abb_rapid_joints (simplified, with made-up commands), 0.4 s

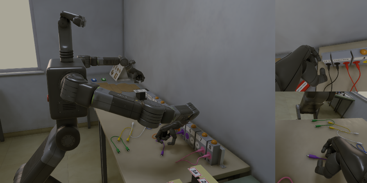R joints 74 28 -87 56 110 -102 -101, 450 -215 46, -19 -22 -96, -70 71 -2, 12, tips 17 28 106, 18 66 108, 6 43 74, -10 41 65, -21 38 60. L joints 86 74 -86 82 85 -48 35, 552 482 193, 11 -30 -95, -94 -34 0, 12, tips 17 -28 107, 18 -66 107, 6 -44 74, -10 -40 66, -21 -39 60. Torso joints 314. Base. Camera -9 -1104 652, 31 90 -30, 95 -32 1
T_ROB_R: MoveAbsJ [73.6,28.1,-86.8,55.7,110.3,-101.5,-101.0], v10, fine, tool0;
T_ROB_R: g_MoveTo 11.8;
T_ROB_R: Set_thumb [17.1,28.0,105.8];
T_ROB_R: Set_index [17.5,66.2,108.0];
T_ROB_R: Set_middle [6.5,43.4,74.1];
T_ROB_R: Set_ring [-10.2,40.7,65.4];
T_ROB_R: Set_little [-21.1,38.5,59.5];
T_ROB_L: MoveAbsJ [86.0,74.5,-86.3,81.6,84.9,-47.6,35.0], v10, fine, tool0;
T_ROB_L: g_MoveTo 11.9;
T_ROB_L: Set_thumb [17.4,-28.0,106.7];
T_ROB_L: Set_index [17.8,-66.0,107.3];
T_ROB_L: Set_middle [6.4,-43.7,74.3];
T_ROB_L: Set_ring [-9.8,-40.2,66.1];
T_ROB_L: Set_little [-21.4,-39.0,59.6];
Set_torso [313.5];
Set_base [0.0,0.0,0.0];

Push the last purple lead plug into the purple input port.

T_ROB_R: MoveAbsJ [72.9,23.5,-88.5,51.0,106.2,-105.2,-113.4], v50, fine, tool0;
T_ROB_R: g_MoveTo 12.5;
T_ROB_R: Set_thumb [16.9,27.9,106.7];
T_ROB_R: Set_index [17.5,66.8,108.0];
T_ROB_R: Set_middle [6.5,43.4,74.3];
T_ROB_R: Set_ring [-10.3,40.7,65.5];
T_ROB_R: Set_little [-20.7,38.5,59.5];
T_ROB_L: MoveAbsJ [86.1,74.5,-86.3,81.7,84.8,-47.6,35.1], v10, fine, tool0;
T_ROB_L: g_MoveTo 12.0;
T_ROB_L: Set_thumb [17.5,-28.3,106.7];
T_ROB_L: Set_index [17.8,-65.9,107.3];
T_ROB_L: Set_middle [5.7,-43.7,74.2];
T_ROB_L: Set_ring [-9.9,-40.3,65.6];
T_ROB_L: Set_little [-21.2,-39.0,59.7];
Set_base [0.1,0.0,0.0];
